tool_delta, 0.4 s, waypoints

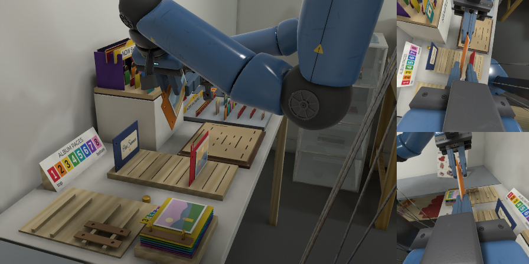R -30 296 895, -31 15 -94, -95 -3 31, 4. L -57 262 808, 16 80 57, 95 3 -31, 18. Base. Camera 509, 0 42 91, 100 0 0

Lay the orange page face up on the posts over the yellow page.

R500498502500500502497 L463499458504495486507 B500500500
